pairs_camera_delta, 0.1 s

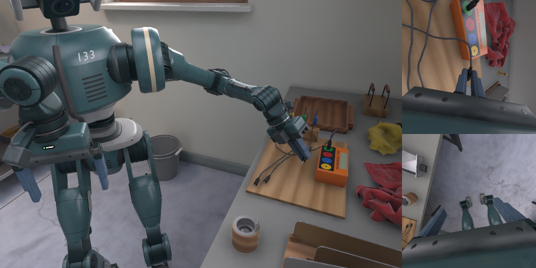R -242 100 507, 4 85 52, -97 15 -17, 110. L 309 62 818, 60 78 20, 47 -14 -87, 10. Base. Camera 598, -4 -85 -52

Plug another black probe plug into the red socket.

R: position x=+0 y=+0 z=+0 | L: position x=+27 y=-21 z=+6 rotation rx=+5.7 ry=+11.1 rz=-11.1 grip=-10 | base forward=+0 left=+0 turn_left=+0.0
